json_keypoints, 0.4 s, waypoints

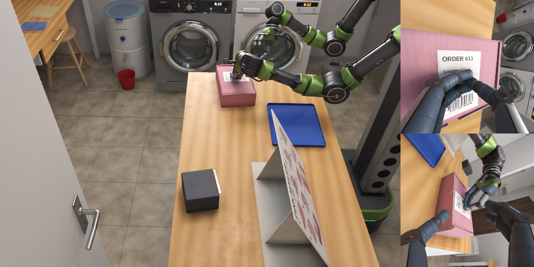R 574 -111 137, 44 88 -19, 35 2 94, 59, tips 0 -39 146, 12 37 147, -12 37 147. L 693 -1 82, 24 -47 -85, 0 -87 49, 0, tips 0 3 143, 12 1 144, -12 4 142. Base. Camera 793 1380 1025, 3 -72 -69, -100 -4 0
{"right": {"points": [521.0, -216.1, 158.8, 560.2, -111.7, 99.5, 588.0, -110.0, 173.6], "thumb": [0.0, -38.8, 145.7], "index": [11.5, 37.4, 146.6], "middle": [-11.5, 37.4, 147.0]}, "left": {"points": [664.7, 55.9, 184.2, 693.5, -9.5, 87.3, 693.4, 7.9, 77.5], "thumb": [0.0, 2.9, 143.2], "index": [11.5, 0.7, 143.8], "middle": [-11.5, 3.8, 142.1]}, "base": [0.0, 0.0, 0.000]}

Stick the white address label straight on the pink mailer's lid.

{"right": {"points": [513.7, -233.9, 161.8, 554.1, -129.6, 102.6, 579.3, -127.0, 178.6], "thumb": [0.0, -39.3, 145.7], "index": [11.5, 38.5, 146.5], "middle": [-11.5, 38.0, 147.0]}, "left": {"points": [637.1, 55.2, 178.4, 659.2, -10.8, 80.2, 658.6, 6.6, 70.3], "thumb": [0.0, -13.1, 134.2], "index": [11.5, 10.5, 138.9], "middle": [-11.5, 9.7, 139.2]}, "base": [-0.2, 0.0, 0.000]}
